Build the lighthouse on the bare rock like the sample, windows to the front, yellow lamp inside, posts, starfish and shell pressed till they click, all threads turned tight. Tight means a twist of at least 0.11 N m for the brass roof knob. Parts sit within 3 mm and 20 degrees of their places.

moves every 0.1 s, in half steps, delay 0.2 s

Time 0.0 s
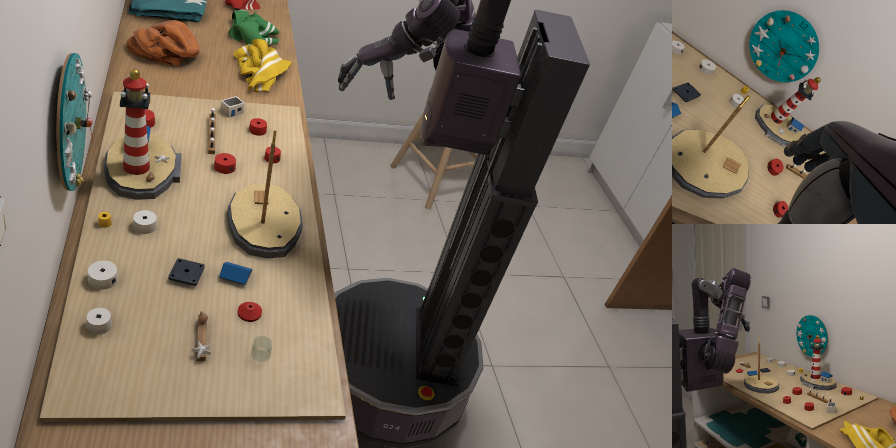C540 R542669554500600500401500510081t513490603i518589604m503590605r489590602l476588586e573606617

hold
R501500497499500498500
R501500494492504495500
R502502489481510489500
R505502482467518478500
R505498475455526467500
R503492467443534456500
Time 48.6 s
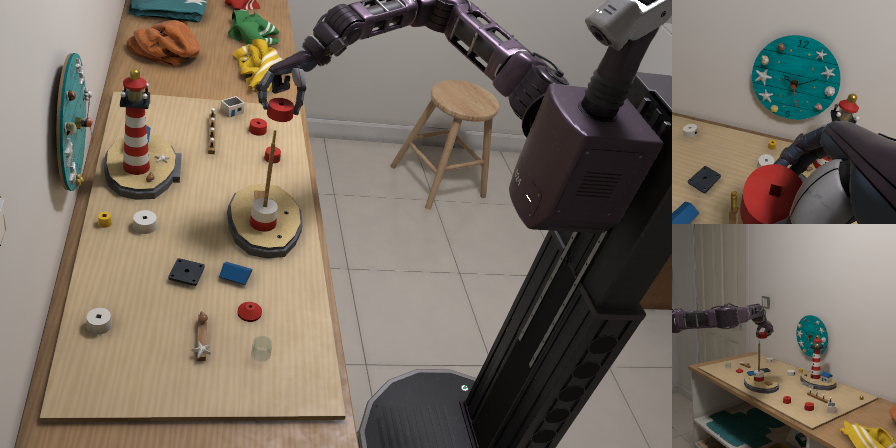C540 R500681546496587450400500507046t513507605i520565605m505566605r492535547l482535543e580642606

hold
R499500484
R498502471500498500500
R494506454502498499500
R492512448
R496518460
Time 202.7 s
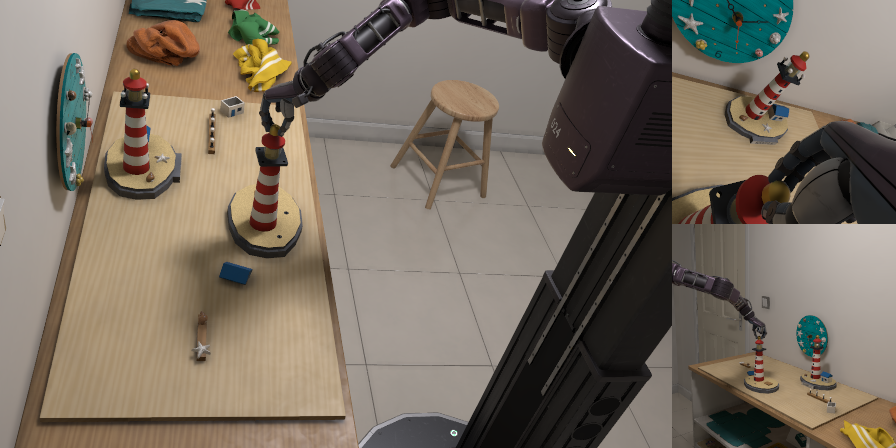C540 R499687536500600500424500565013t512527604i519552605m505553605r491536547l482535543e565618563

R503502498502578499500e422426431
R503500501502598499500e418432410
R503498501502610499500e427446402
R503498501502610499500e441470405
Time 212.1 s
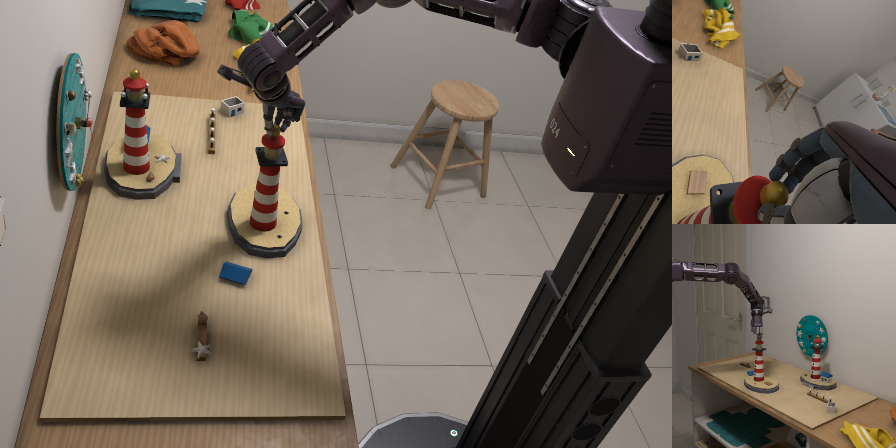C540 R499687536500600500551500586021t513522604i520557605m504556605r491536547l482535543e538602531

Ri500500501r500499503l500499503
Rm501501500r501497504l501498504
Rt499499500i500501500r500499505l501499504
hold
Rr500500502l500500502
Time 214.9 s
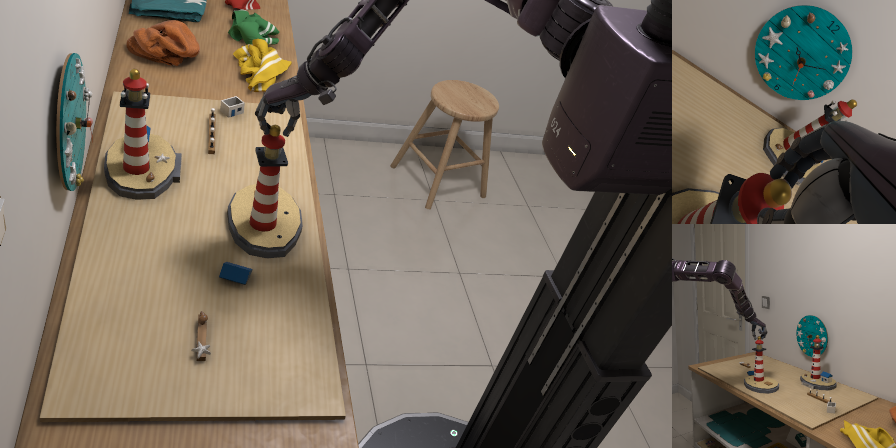C540 R500687536501600501400501498024t512521604i520557605m505557605r492534556l482533550e564598565

R499498498498442501500e515518512
R497496499499454503500e514516507
R498496501501462502500
R501498497501466502500
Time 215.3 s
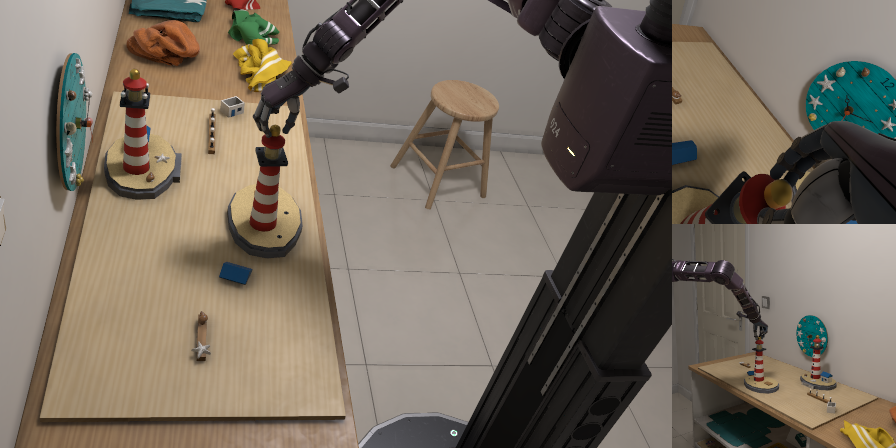C540 R499687536501600499408501461024t512521604i520557605m505557605r492534556l482533550e566599566

R504500495500466500500
R505498497500466500500
R503498498500452500500
R503498498500430500500
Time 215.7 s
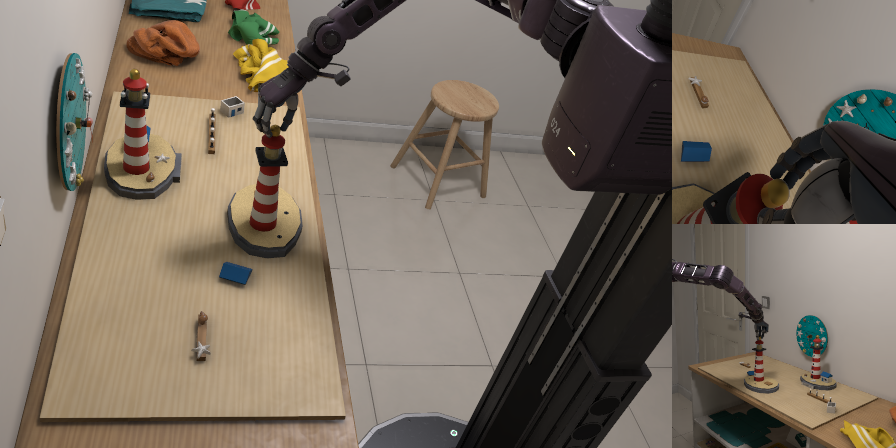C540 R499687536500600500419500441024t512521604i520557605m505557605r492534556l482533550e568604568

R502500496500412500500
R500498496498400501500
R500498496498398501500
R501498494498410501500
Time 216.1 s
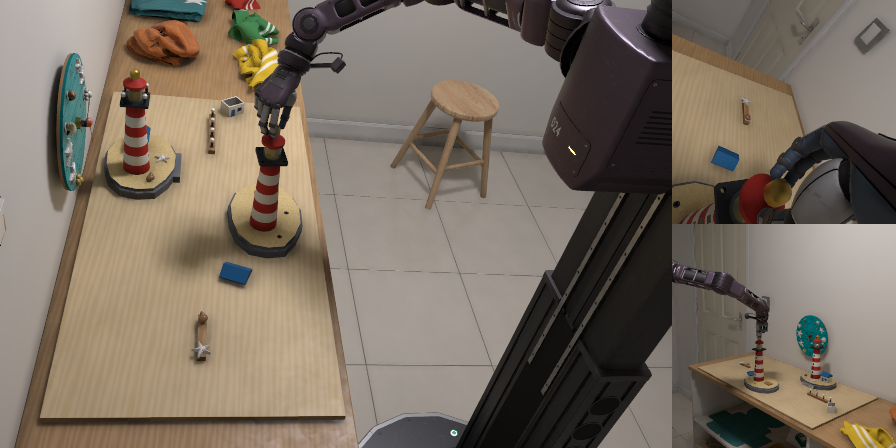C540 R499687537501600500455501410024t512521604i520557605m505557605r492534556l482533550e566611566

R502498496500434500500
R503498498503462501500
hold
hold
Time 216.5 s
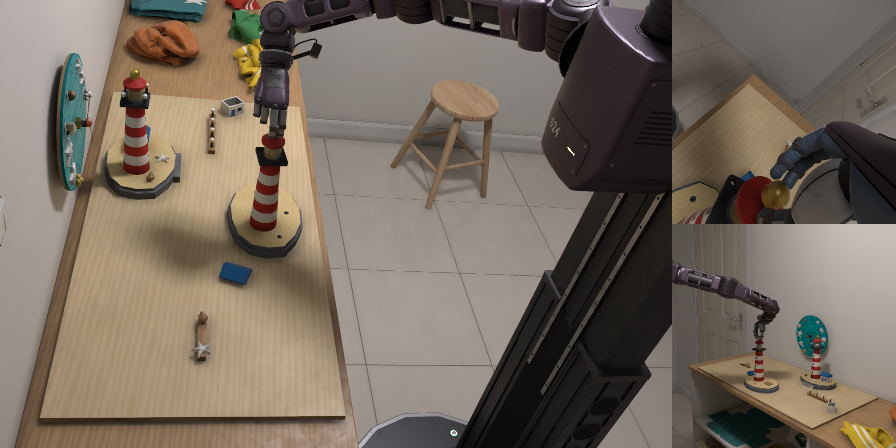C540 R499687536500600499508499400024t512521604i520557605m505557605r492534556l482533550e555617555

R504498500500500500500t500505500i500496500m500495500
hold
Rt500505500i500496500m500495500
Rt500504500i499496500m500499500
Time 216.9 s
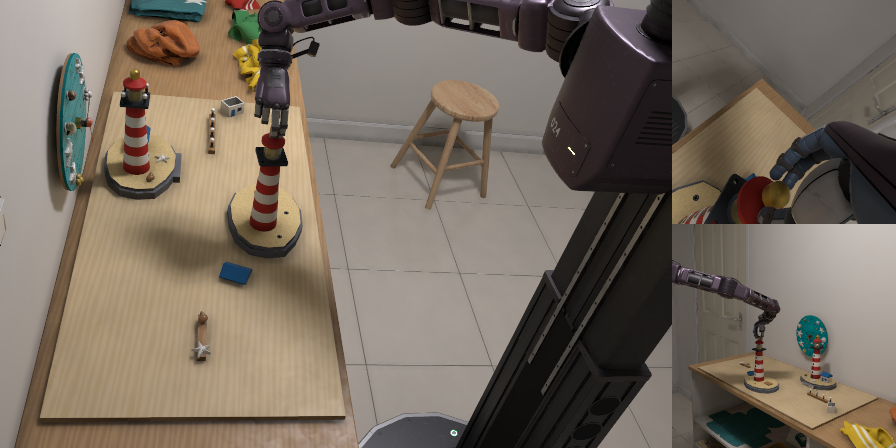C540 R499687536500600500512500401020t512523604i520555605m505555605r492534556l482533550e554618553

Rt500499500i499496500
Rt500502499i499500500m500498499
Rt501508498i500498499m500495498r500500499l500500499
Rt501511497i500496499m500494498r500500497l500500498
R502500499500508500500
R503500498500528500500i499495498l501500498
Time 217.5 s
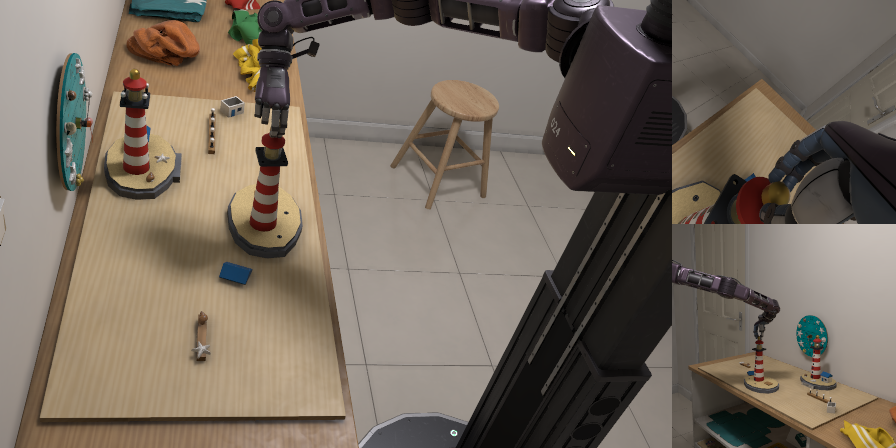C540 R499687536500600500511500401015t513526604i520553605m506553605r492534554l482533549e554618553

R503498498500554500500t501510497r500500498l501500498e538480544
R503498498500582500500r500500498
R502498499500598500500t502511497m499494498r500500498l500500498
R502498499501600502500t502512496i499494498m499493497r500500498l500500498
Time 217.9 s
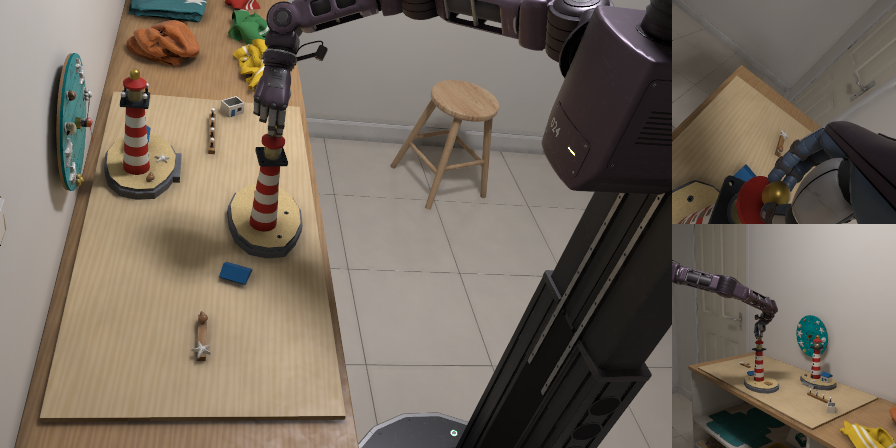C540 R499687536500600500479500402014t512526604i520552605m506553605r492533552l483533546e561615561

R502500499501596502500t502513496r500500498e539462534
R502498499500578500500r500500498l500501498
R502498499498560501500r500501498
R502498499500548500500
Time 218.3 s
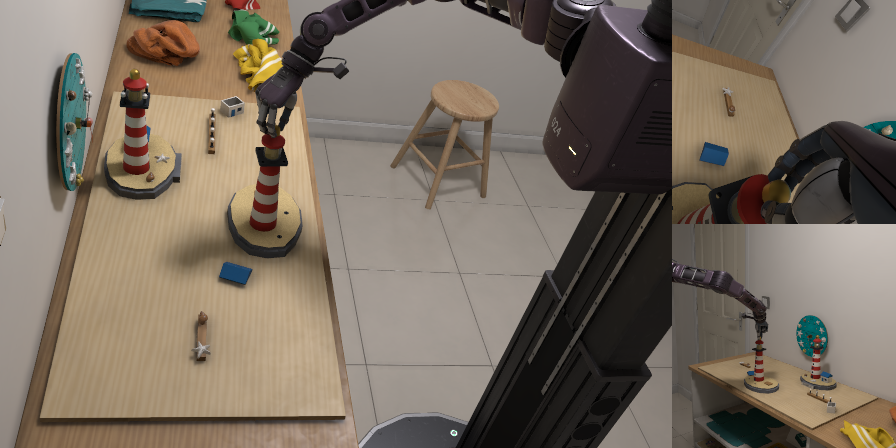C540 R499687536500600501426501433013t513527604i520553605m505552605r492533549l482533544e569608568

R503498498500544500500e494476499
R503500498500542500500
R504500495500552500500
R503500498500564500500e524540511
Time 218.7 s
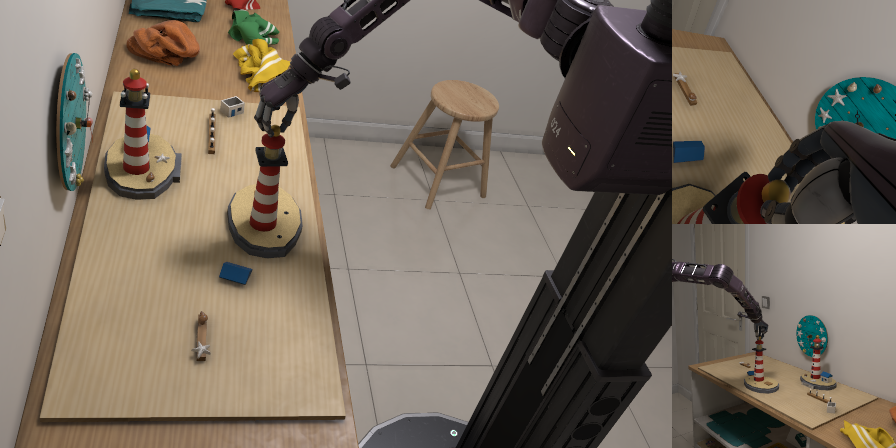C540 R499687536500600500410500456013t513527604i521553605m505552605r492534548l482534543e568603568

R502498499500576500500i498493498r500501499l500501499
R500498500501588502500
R500498500501600502500t501511497
R502498499501608502500e459518469
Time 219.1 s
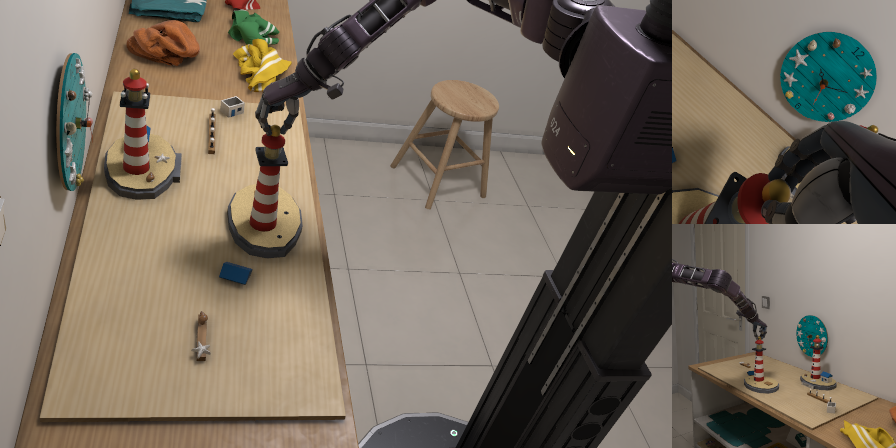C540 R499687536501600500400501506013t513527604i520553605m505552605r492535547l482535543e570610569

R502500499500612500500i499492498r499501500
R502500499502608499500e439510449
R503500498502602499500e429490439
R503502498502602499500e421458425
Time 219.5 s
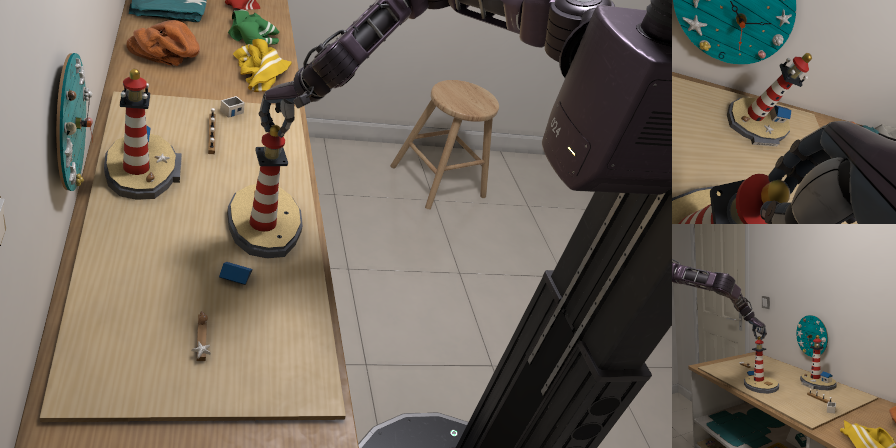C540 R499687536500600499430501571013t513526604i520552605m505552605r491536547l482535543e561613561

R502500499502606499500e414444408
R503498501502608499500e426446405
R503498501502610499500e439468406
R502498499502598499500m500496499e456482417
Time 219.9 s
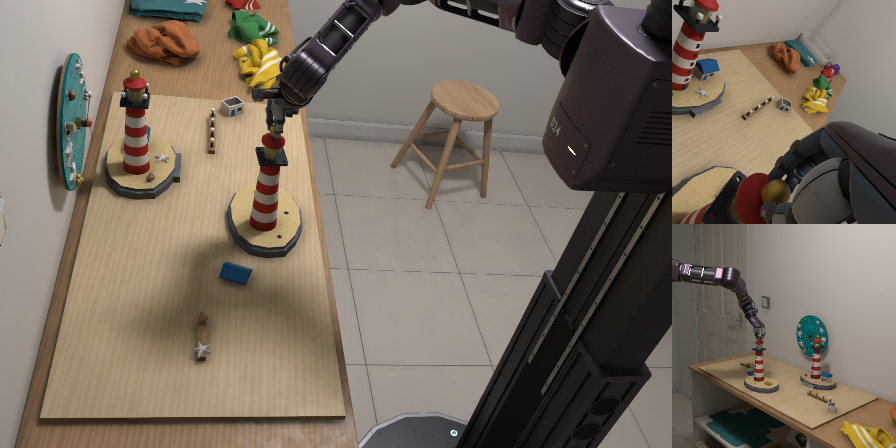C540 R499687536500600500494500600013t513526604i520552605m505551605r491536547l482535543e545604545

R502498499501582502500i499494498e468494432
R503498498500554500500t501506498i499497499m500498499
R503498498500526500500t501500500i500501500m500500499e490502478
Rt501498500i500503500m500502499
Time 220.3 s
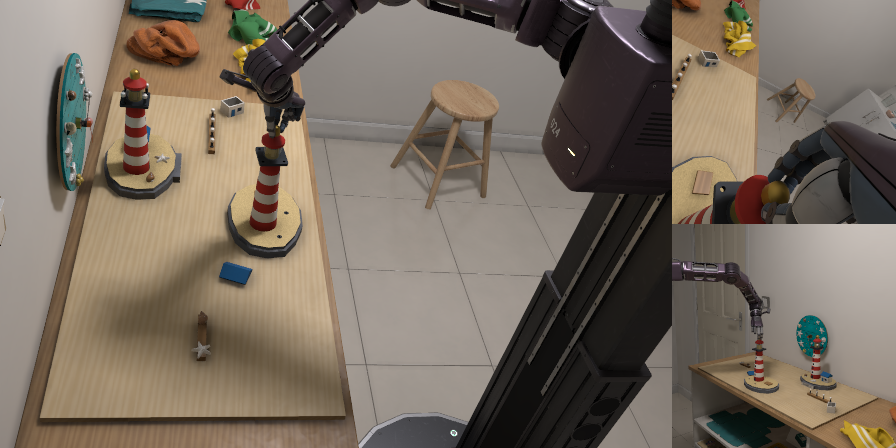C540 R499687536500600500548500588014t511526604i520552605m505552605r491536547l482535543e538602531

Rt501496500i500505500m500504500
hold
Ri500502500
Rm500502500r500500501l500499503
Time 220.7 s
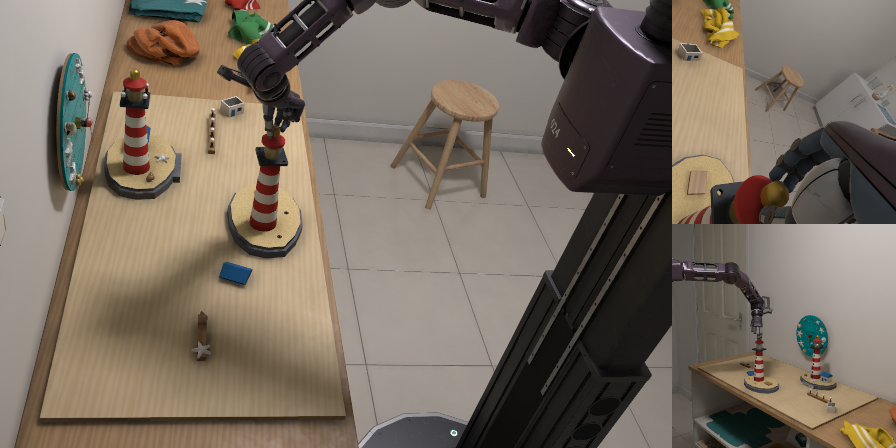C540 R499687536500600500551500586020t512522604i520556605m505555605r491536547l482535543e538602530

Rr500498505
Ri500501500r500499504l501498505
Rl500499502
Rr500500502l500500501
Rl500500501
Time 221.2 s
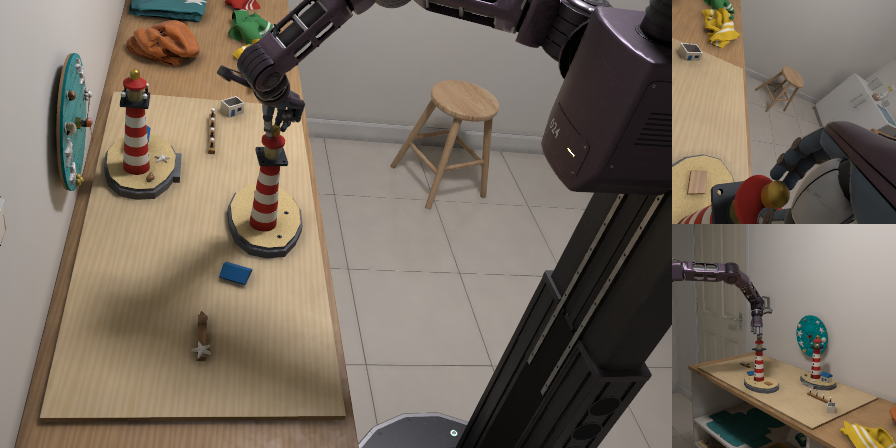C540 R499687536500600500551500586023t512521604i520557605m505557605r491534551l482534546e538602530

Rr500500502
R504498500500494500500r500500502
R504498500500474500500l501500501
R504498500500448500500r500500502l501500501
R502498499500422500500l500500501
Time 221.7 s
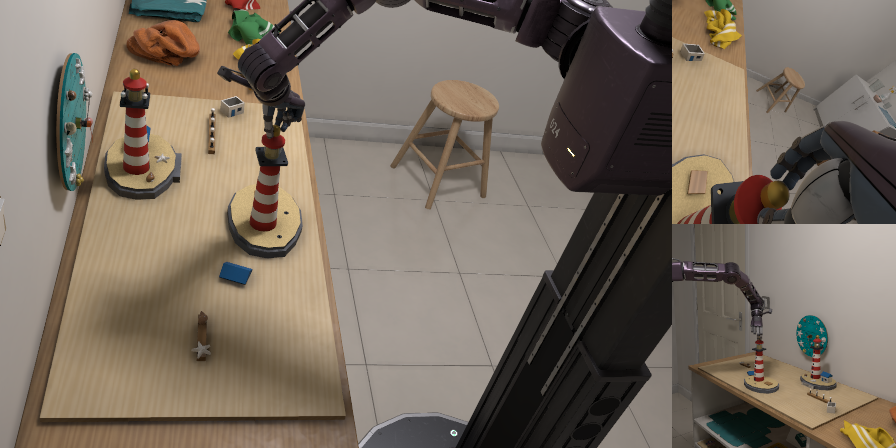C540 R499687536500600500545500589024t512521604i520558605m505557605r491534554l482533548e538601531

R504498500500402500500l500500501e524468549
R503500498500394500500l500500501e537492572
R505500497498390501500e555518596
R502500496498390501500e571532606
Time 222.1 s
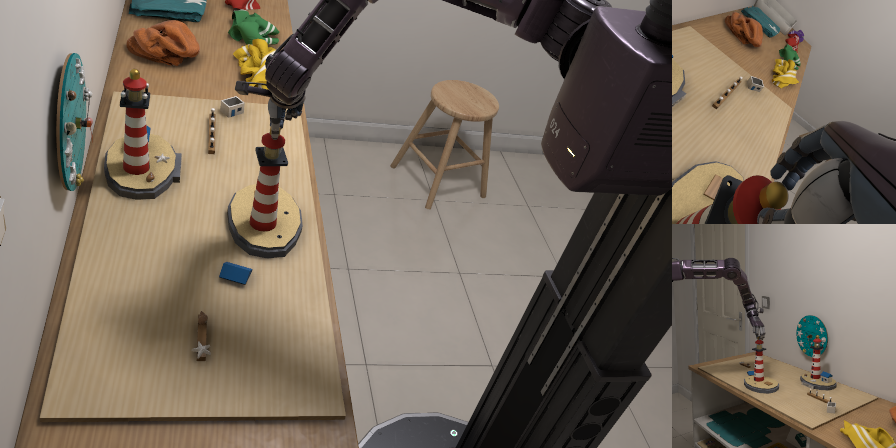C540 R499687536501600500485500599024t512521604i520558605m505557605r491534555l482533549e543596540

R502498499498390501500
R502498499498392501500
R501496497498390501500
R502498499501390502500
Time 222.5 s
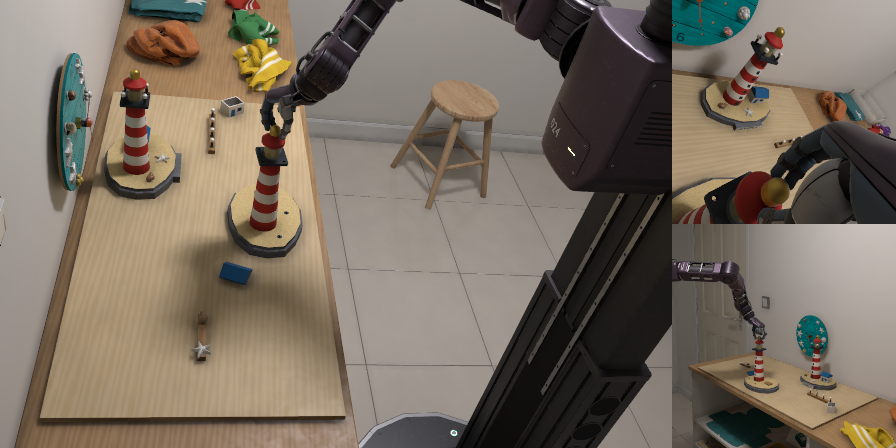C540 R500688536501600500428501570024t512521604i520558605m505557605r491534556l482533550e552600554

R501498502499394503500
R501500502500404500500
R501500502499416498500
R499498498498428501500e514504510
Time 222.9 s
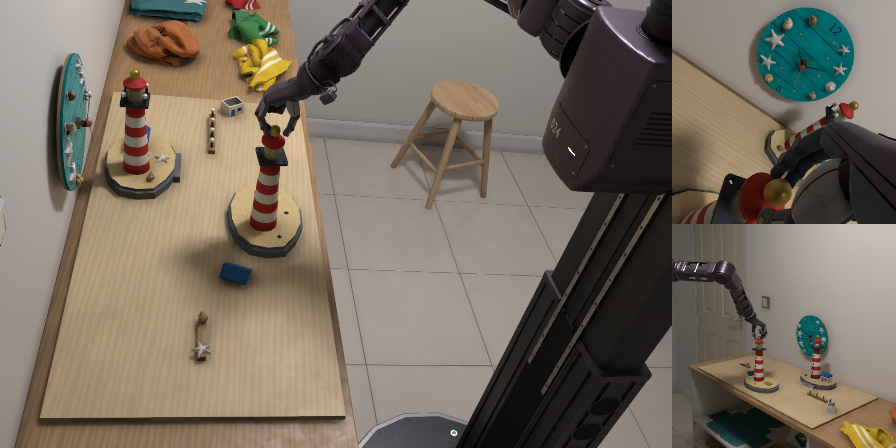C540 R500687536500600500400500504024t512521604i520558605m505557605r491534556l482533550e563600564

R499496498498444501500e520520516
R500496500499460503500
R500498500501466502500
R501500497501466502500
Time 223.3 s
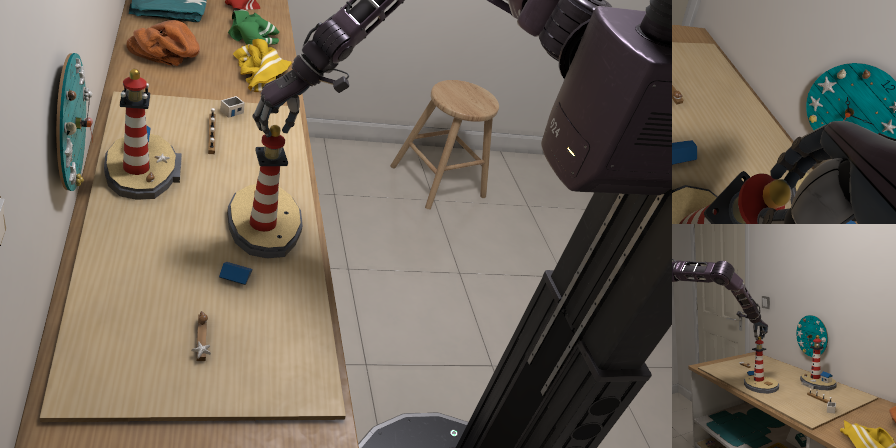C540 R500687536501600500408501460024t512521604i520558605m505557605r491534556l482533550e566600567

R502500496500466500500
R503498498500466500500
R503498498500456500500
R502498496500434500500
